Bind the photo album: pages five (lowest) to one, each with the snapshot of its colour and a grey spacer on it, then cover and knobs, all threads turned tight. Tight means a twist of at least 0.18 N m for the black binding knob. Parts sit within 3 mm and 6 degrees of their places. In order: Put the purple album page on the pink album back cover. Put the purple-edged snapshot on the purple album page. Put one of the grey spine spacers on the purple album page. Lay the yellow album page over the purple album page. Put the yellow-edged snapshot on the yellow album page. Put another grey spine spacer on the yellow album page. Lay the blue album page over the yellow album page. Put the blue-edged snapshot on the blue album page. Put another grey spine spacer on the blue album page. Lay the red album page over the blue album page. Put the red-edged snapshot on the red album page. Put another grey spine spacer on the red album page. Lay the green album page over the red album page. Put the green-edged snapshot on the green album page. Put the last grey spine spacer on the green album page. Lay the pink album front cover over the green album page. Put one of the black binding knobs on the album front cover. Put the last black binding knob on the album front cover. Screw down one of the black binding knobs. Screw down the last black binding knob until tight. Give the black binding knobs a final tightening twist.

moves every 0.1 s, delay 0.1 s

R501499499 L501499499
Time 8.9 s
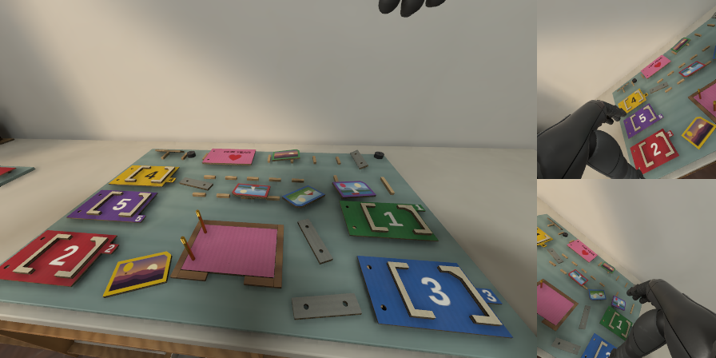C537 R528492282500600500507500600096t515488623i521606624m504606625r487607622l472604602e590489246 L421514285500600500494500400096t515512623i521394624m504394625r487393622l472396602e375525237 E504513

R501495497 L501495498
R501487495501500500500e499490497 L501487496501500500500e500490497
R501477493e499480495 L501476494e500480496
R501469492502500500500e499473494 L501468493502500500500e501473496
R501468495e497474497 L501467495e503473500
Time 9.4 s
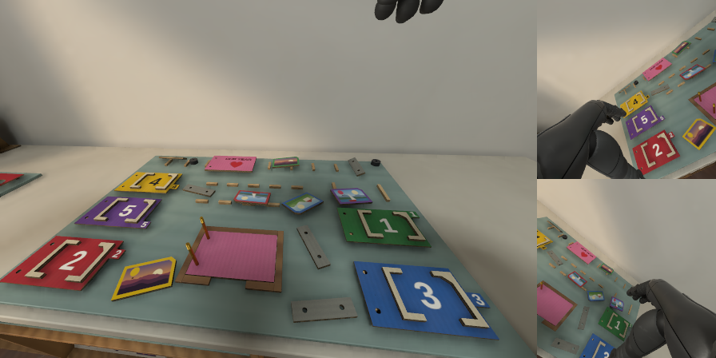C534 R528493285500600502507498600096t515488623i521606624m504606625r487607622l472604602e590491249 L422515289500600501493501400096t515512623i521394624m504394625r487393622l472396602e376527241 E504513

R501472500e496477500 L501472499e503475501
R501475503e497478500 L501475502e503476500
R501477502e498479499 L501477502e502478499
R501479500e499480499 L501478501e502479499
R501479501e498480499 L501478501e502479499
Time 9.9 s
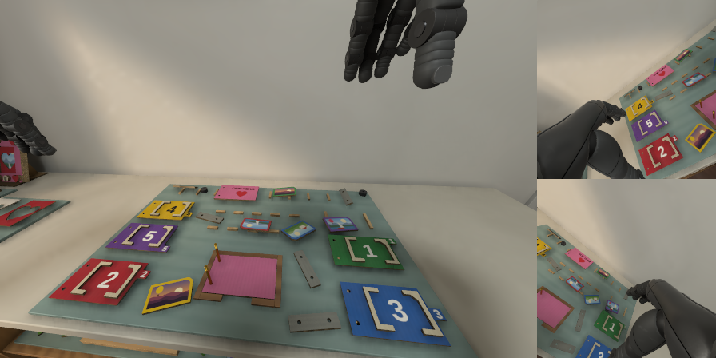C529 R529499298500600502507498600096t515488623i521606624m504606625r487607622l472604602e589498260 L423521301500600501493501400096t515512623i521394624m504394625r487393622l472396602e378534253 E504513

R501482502499500500500e499482500 L501482502499500500500e502481499
R501489504e502486501 L501488503e500485497
R502497504 L502496503
L502500501
hold
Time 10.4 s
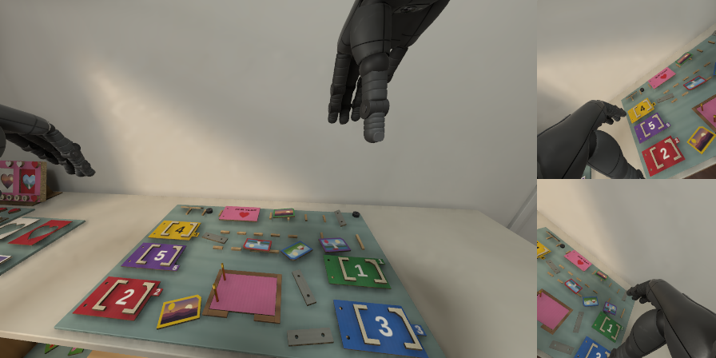C525 R530507307500600500507500600096t515488623i521606624m504606625r487607622l472604602e591505268 L423529310500600500493500400096t515512623i521394624m504394625r487393622l472396602e379540260 E504513

hold
L501496498500500500500
L501497497
L501498498 B501506499
B502519496
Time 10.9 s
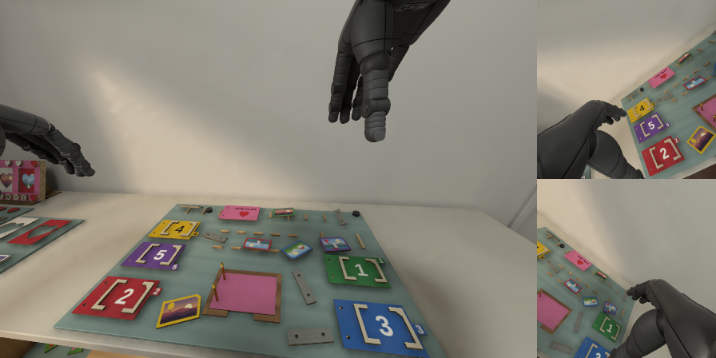C525 R530506307500600501507499600096t515488623i521606624m504606625r487607622l472604602e590504267 L423528310500600500493500400096t515512623i521394624m504394625r487393622l472396602e378540260 E504513

B504535493
B505546491
B506550491
L497499499500500500500 B505546491
B504535493
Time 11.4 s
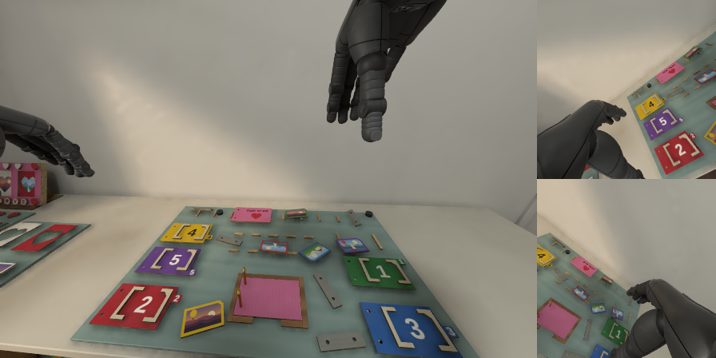C525 R530506307501600500507499600096t515488623i521606624m504606625r487607622l472604602e593504267 L423529310501600500493500400096t515512623i521394624m504394625r487393622l472396602e382540259 E504513

R508499497500500501500 B502519496
hold
hold
L503498498
hold
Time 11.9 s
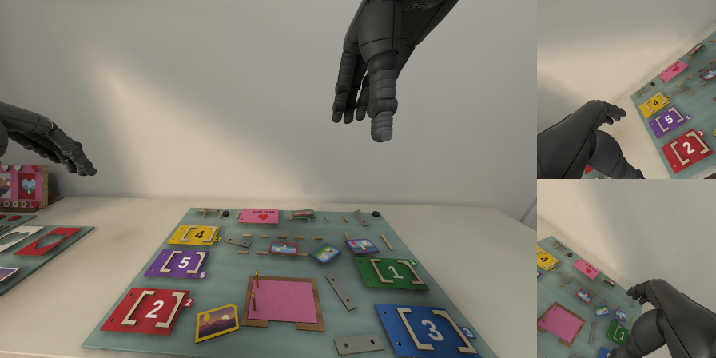C525 R531506306500600500507500600096t515488623i521606624m504606625r487607622l472604602e590505267 L424528310499600500493500400096t515512623i521394624m504394625r487393622l472396602e378539261 E504513

hold
hold
hold
hold
hold
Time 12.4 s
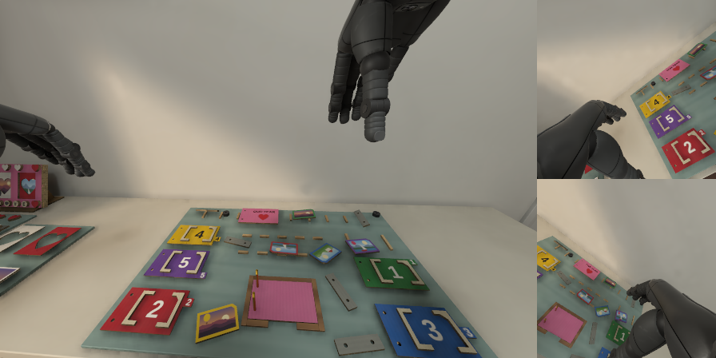C525 R530506307500600500507500600096t515488623i521606624m504606625r487607622l472604602e591504267 L423528310500600500493500400096t515512623i521394624m504394625r487393622l472396602e379539260 E504513

hold
hold
E498510
E494535
E490565
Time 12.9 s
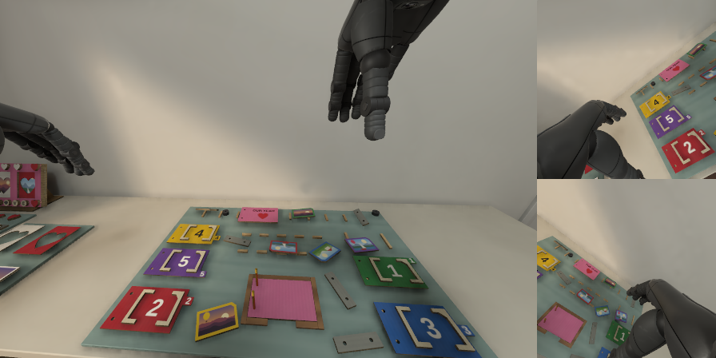C526 R530506307500600500507500600096t515488623i521606624m504606625r487607622l472604602e590504268 L423528310500600500493500400096t515512623i521394624m504394625r487393622l472396602e379539260 E504514

E487585
E487583
E491559
hold
hold
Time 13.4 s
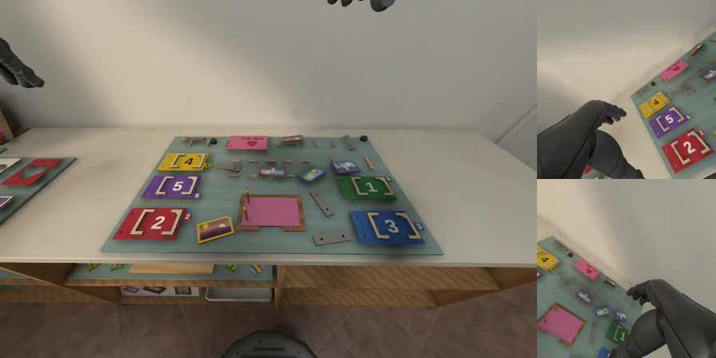C548 R525498311500600500501500600096t515488623i521606624m504606625r487607622l472604602e588496276 L418520308500600500499500400096t515512623i521394624m504394625r487393622l472396602e377532256 E500535

hold
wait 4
Lr500501500
Li501500500m501500500r500518501l500505503
Li502500500r501547490l503533506
Li502500500m502500500r502562461l507560489
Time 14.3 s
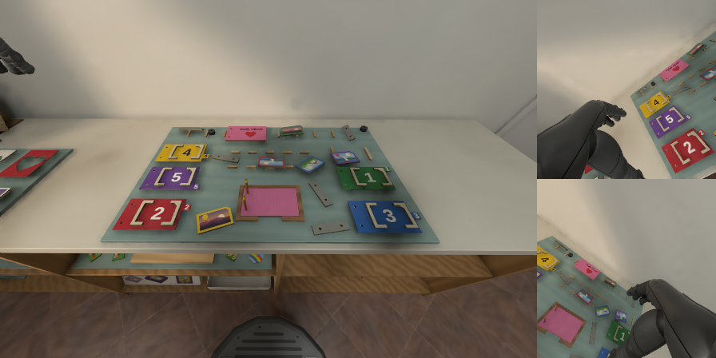C549 R525498312500600500501500600096t515488623i521606624m504606625r487607622l472604602e588496276 L418520308500600500499500400096t515512623i522395624m505394625r488406623l472400605e377531256 E500536

Lr502542450l507556459
Lr501515459l502527455
Lr501502482l501504471
Lr500500494l500498490
R502500499 L501499499t500498501i500501501m500502500r500500498
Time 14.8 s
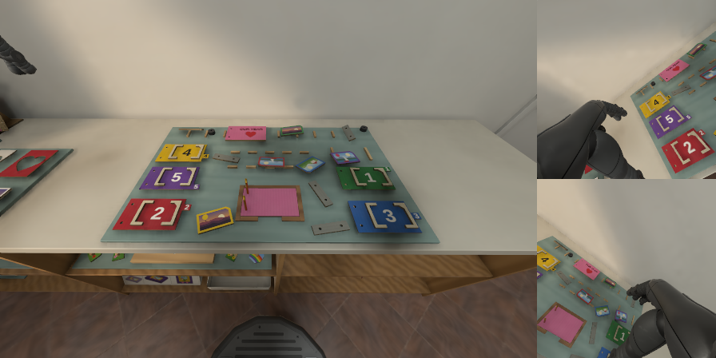C549 R525498312500600500501500600096t515488623i521606624m504606625r487607622l472604602e588496276 L418520308500600500499500400096t515512623i523394624m506394625r490460567l478461561e377531256 E500536

R505503499500498500500 L503504502t500496501i500503501r500500498l500500498
R509508500500496500500e514505497 L504510505t500499500i500501500r500500499e497502494
R516516501500492500500e527508493 L507520511l501500500e495505493
R523523502500489500500e537511488 L508527515t500501500i501497499
R529531502500486500500e544522491 L511538520
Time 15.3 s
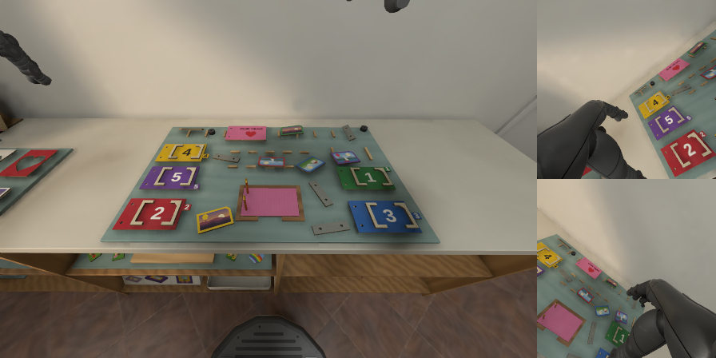C549 R530504312500600501491499600096t515488623i521606624m504606625r487607622l472604602e597499274 L420527312500600500499500400096t515511623i523399626m506396625r490460566l479461560e376533254 E500536

R533538503500484501500e545534495 L512545523
R534542504500482501500e545542496 L512548525
R535544504500482500500e544545493 L512550526
R534544503500482500500e541544488 L513550525
R533545502500483500500 L512551523
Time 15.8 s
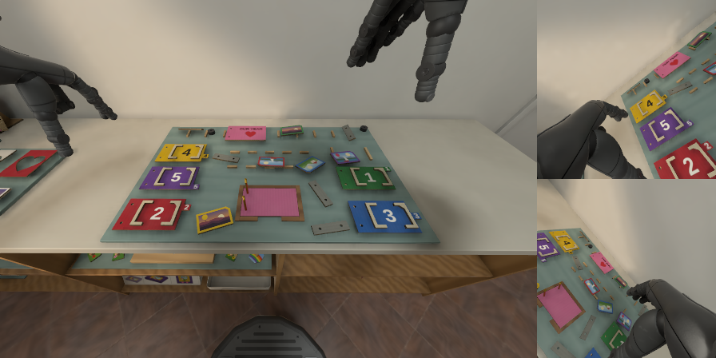C549 R545524314500600501464499593096t515488623i521606624m504606625r487607622l472604602e618518270 L425550324500600499499499400096t515510624i524398626m506396625r490460566l479461560e374541254 E500536

R532546503499483500500 L512551523
R531545503499484500500 L511551523
R531546503500484500500 L511552523
R530547503500485500500 L510551522
R529547503500485500500 L510546519
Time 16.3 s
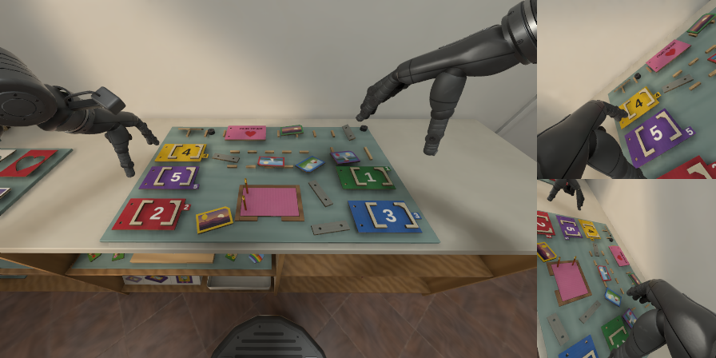C549 R559544316500600500442500581096t515488623i521606624m504606625r487607622l472604602e630533262 L430573334500600499499499400096t515510624i524398626m506396625r490460566l479461560e375547257 E500536

R527546503500486500500 L508540516
R524541502500487500500 L506529512
R520536502500489500500 L504520508
R515526501500492500500 L502510504
R510518501500495500500
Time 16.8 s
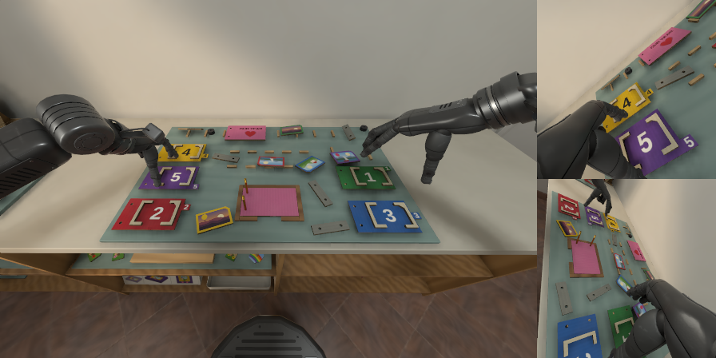C549 R571566317500600500425500567096t515488623i521606624m504606625r487607622l472604602e637547250 L433589341500600500499500400096t515510624i524398626m506396625r490460566l479461560e377554262 E500536

R506509500500497500500
hold
R500500499
hold
hold
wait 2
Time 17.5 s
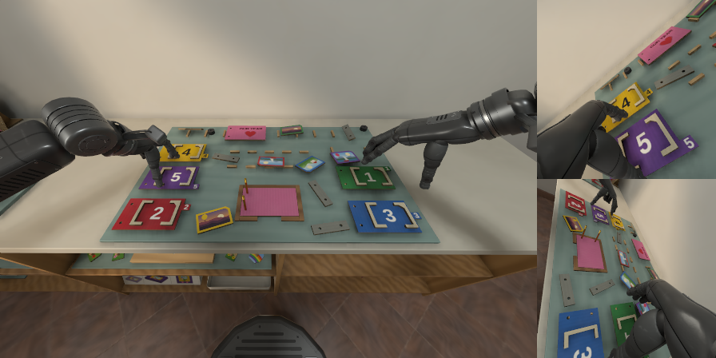C549 R572568318500600500424500565096t515488623i521606624m504606625r487607622l472604602e638548248 L433589341500600500499500400096t515510624i524398626m506396625r490460566l479461560e377554262 E500536

R500497498 L499498498
hold
hold
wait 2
L500506500
L500513500
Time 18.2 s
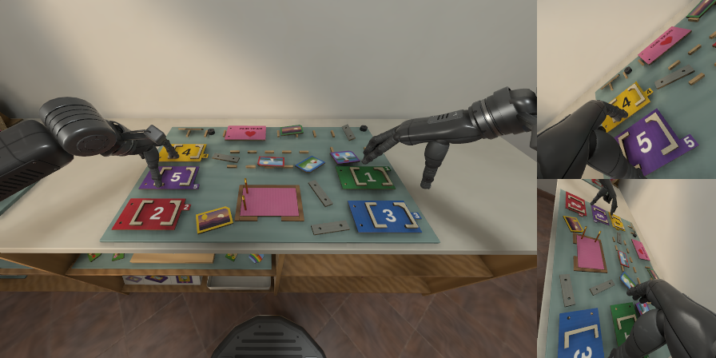C549 R572568317500600500424500565096t515488623i521606624m504606625r487607622l472604602e638548248 L433590341500600500499500400096t515510624i524398626m506396625r490460566l479461560e377554262 E500536

L500519500
R499499499 L500519500
L500517499e500502499
L500512499
hold
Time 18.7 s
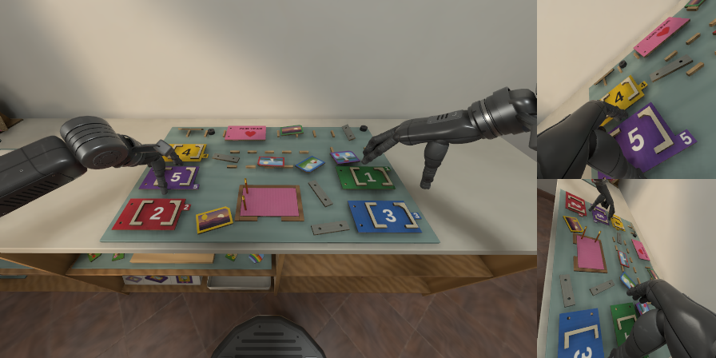C549 R572568318500600500424500565096t515488623i521606624m504606625r487607622l472604602e638548248 L433598342500600500499500400096t515510624i524398626m506396625r490460566l479461560e377556261 E500536

hold
hold
Lt500495501i500503500m500505500
Li500503500
Lt500494500i500501499m500505500
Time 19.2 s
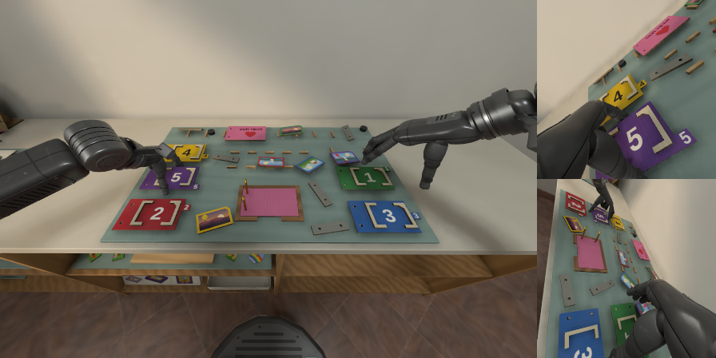C549 R572568318500600500424500565096t515488623i521606624m504606625r487607622l472604602e638548248 L433599342500600500499500400091t515507624i524402627m506399625r490460566l479461560e377556261 E500536

L500500499t499500500i500494498m500505500
Lm500505500
Lm500505500
Lm500506500
hold
Lt501498501m500501501
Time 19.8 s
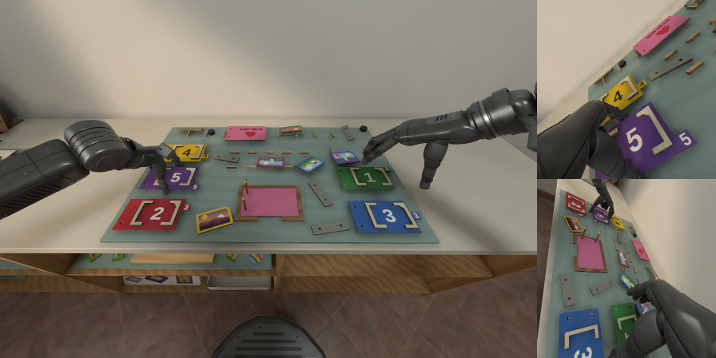C549 R572568318500600500424500565096t515488623i521606624m504606625r487607622l472604602e638548248 L433599342500600500499500400091t514508624i523400626m506404625r490460566l479461560e377556261 E500536

Lt501492502i500499500m500503501r500500499l500500499
Lt500486503i500502501m500506501r500500497l500500497
Lt500484502i500503501m500508500
Lt500486502m500509500r500500497l501500497
Li500503501m500510500r500500497
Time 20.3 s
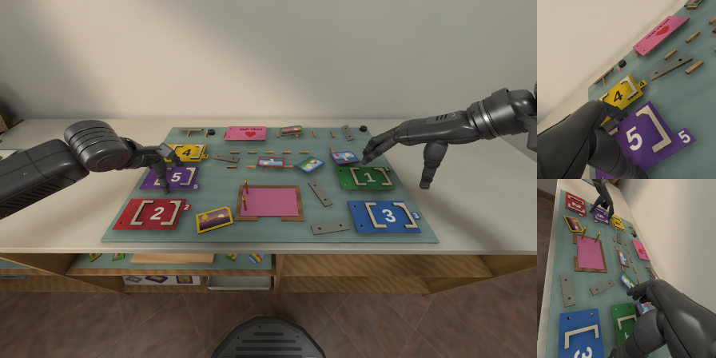C549 R572568318500600500424500565096t515488623i521606624m504606625r487607622l472604602e638548249 L433599342500600500499500400087t515504625i523401626m506403625r490460562l479461556e377556261 E500536

Lt499488502l501499498
Lr500500497l500499498
hold
L499499499r500499497l500500498
L499496499
L500492499r500499498l500499498
L502488499
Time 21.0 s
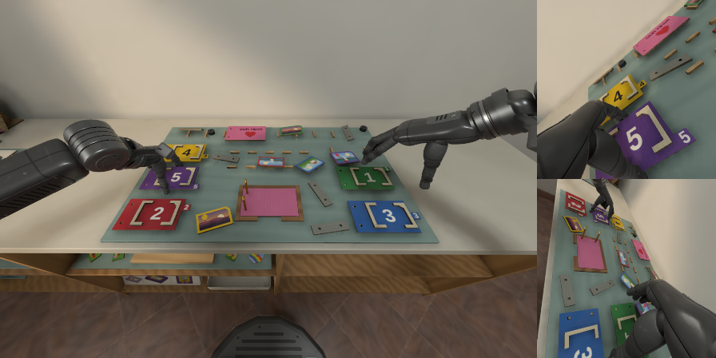C549 R572568318500600500424500565096t515488623i521606624m504606625r487607622l472604602e638548249 L433599342500600500499500400087t515504625i523401627m506403625r490459558l479460553e377556261 E500536

L505487498
L514486496r500499499l500499499
L524484493
L536481490
L542478487t499488502r499499499
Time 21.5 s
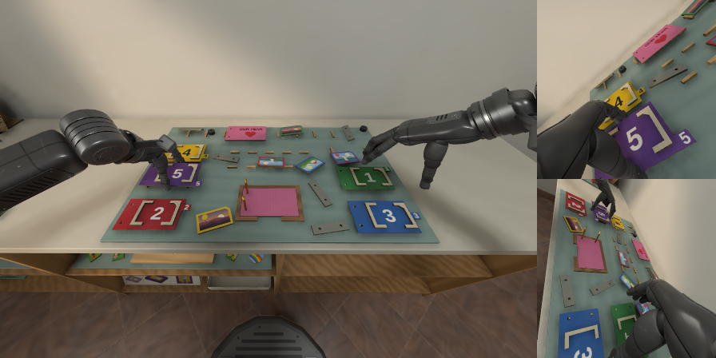C549 R572568318500600500424500565096t515488623i521606624m504606625r487607622l472604602e638548248 L440592340500600500499500400087t515504625i523402627m506404625r490458556l478458551e379554266 E500536

L549476486e521489531
L550476485
L552479485
L553482485
L553486485
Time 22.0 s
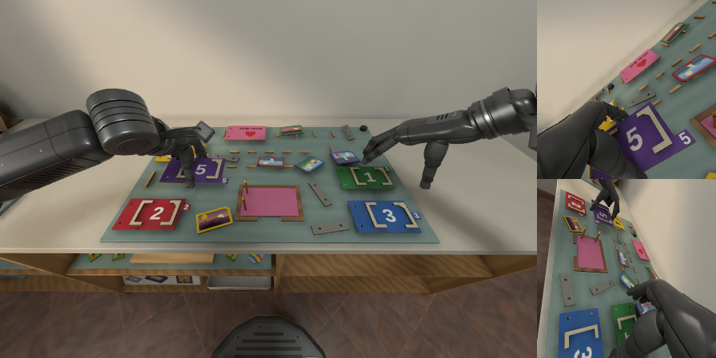C549 R572568317500600500424500565096t515488623i521606624m504606625r487607622l472604602e638548248 L463582333500600500499500400087t514504625i523402627m506404625r489457556l478458551e392549282 E500536

L554490484e541489533
L555493484e546489532
L555496484e549490529
L554499484
L551501485
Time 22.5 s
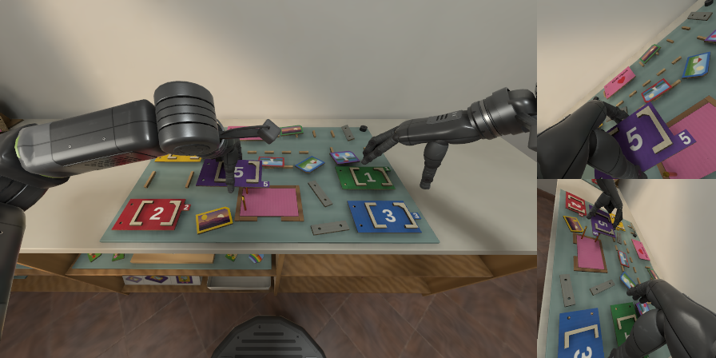C549 R572568317500600500424500565096t515488623i521606624m504606625r487607622l472604602e638548248 L487579327500600500500500400087t514504625i523402627m506404625r489457556l478458551e409545294 E500536

L543505487e542494516
L534507489e533487510
L521508493e521488505
L510508496
L503505498
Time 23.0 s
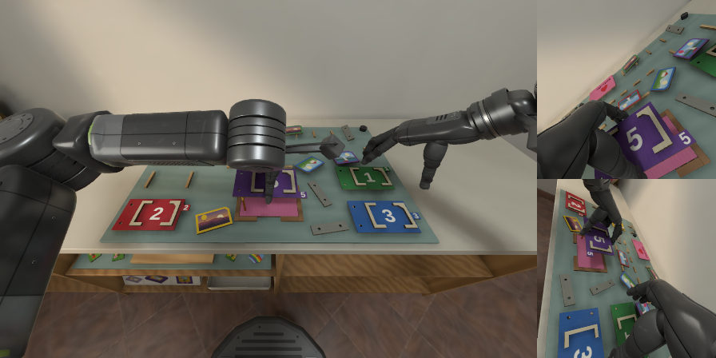C549 R572568317500600500424500565096t515488623i521606624m504606625r487607622l472604602e637548248 L506582321499600500500500400087t514504625i523402627m506404625r489457556l478458551e427541301 E500536

hold
hold
L499499499
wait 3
L498500499
hold
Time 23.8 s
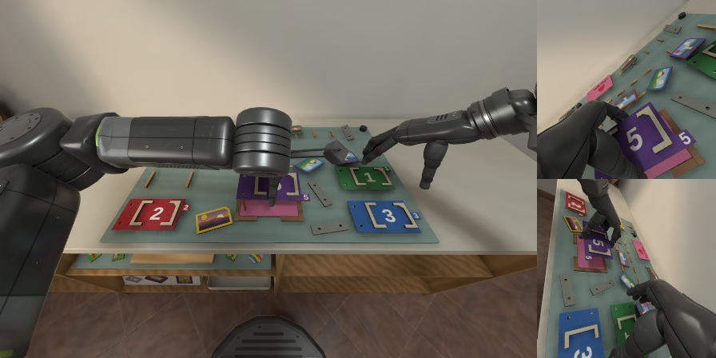C549 R572568317500600500424500565096t515488623i521606624m504606625r487607622l472604602e638548248 L507583321500600500499500400087t514504625i523402627m506404625r489457556l478458551e428542301 E500536

hold
hold
L499499499500500498500
L499500498500500497500
L499501498500500497500
L499502498
